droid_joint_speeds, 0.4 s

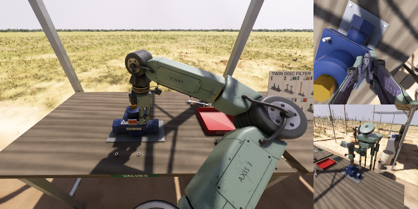R joints 58 112 -63 116 -58 99 129, 596 58 136, 3 3 -100, -88 -47 -4, 12. Torso joints 559. Base. Camera 244 -1 465, 81 -1 -58, -1 -100 0

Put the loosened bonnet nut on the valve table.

[-0.09, -0.14, 0.08, -0.01, -0.08, 0.16, -0.84, 0.94, 0.000, 0.000, 0.000, 0.000]
